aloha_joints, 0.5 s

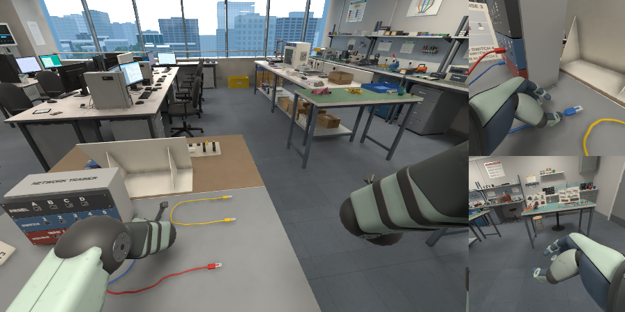R joints 157 8 -7 131 53 18 117, 450 -467 1126, 77 -31 -56, -38 -93 -1, 19, tips 13 17 104, 13 61 105, 5 36 62, -8 34 56. L joints 107 -10 9 72 41 15 96, 701 201 927, 74 -18 -65, -24 -97 0, 19, tips 13 -17 104, 13 -61 105, 6 -37 62, -8 -34 56. Torso joints 760. Base. Camera 144 -17 1516, 84 -15 -52, -17 -99 0
[1.864, -0.183, 0.157, 1.263, 0.719, 0.264, 1.677, 0.24, 0.013, -0.017, 0.104, 0.013, -0.061, 0.105, 0.006, -0.037, 0.062, -0.008, -0.034, 0.056, 2.739, 0.143, -0.120, 2.287, 0.925, 0.309, 2.049, 0.24, 0.013, 0.017, 0.104, 0.013, 0.061, 0.105, 0.005, 0.036, 0.062, -0.008, 0.034, 0.056, 0.760, 0.000, 0.000, 0.000]

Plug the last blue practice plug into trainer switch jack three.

[1.801, -0.189, 0.135, 1.143, 0.680, 0.232, 1.620, 0.23, 0.013, -0.018, 0.104, 0.013, -0.060, 0.105, 0.006, -0.037, 0.062, -0.008, -0.034, 0.056, 2.738, 0.143, -0.120, 2.285, 0.925, 0.308, 2.049, 0.24, 0.013, 0.017, 0.104, 0.012, 0.062, 0.105, 0.005, 0.037, 0.062, -0.008, 0.034, 0.056, 0.760, 0.000, 0.000, 0.000]
